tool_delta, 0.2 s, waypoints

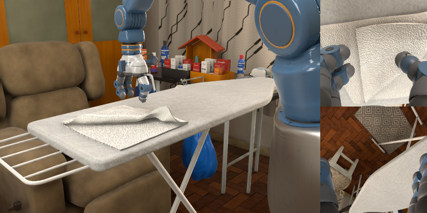R 399 87 934, 0 100 0, -100 0 0, 115, tips 0 -72 116, 15 70 117, -15 70 117. L -81 226 935, 2 100 -2, 66 -3 -75, 58, tips 0 41 116, 16 -40 117, -16 -39 117. Camera 1179, 0 28 96, 100 1 0

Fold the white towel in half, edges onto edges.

R500500500 L500498520501499501501t500501500i500500500m500500500
